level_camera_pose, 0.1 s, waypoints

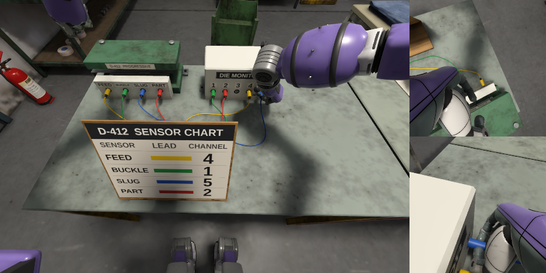R 214 448 449, -25 87 41, 95 31 -8, 2, tips 16 34 106, 19 57 107, 7 46 62, -10 43 55. L -307 167 447, -31 52 80, 13 -81 57, 15, tips 17 -26 106, 17 -69 108, 6 -43 74, -10 -40 66. Base. Head 0 59. Camera 487, 0 86 51, 100 0 0
R553612362475587541595531492002t500500500i500500500m500500500r500500500 L423542362469552580513419557015t500500500i500500500m500500500r500500500 B500500500 E500500

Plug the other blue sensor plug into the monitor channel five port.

R553612362475587542595531492000t502514493i503486492m500499500r500499501 L423542362470552580513419557016
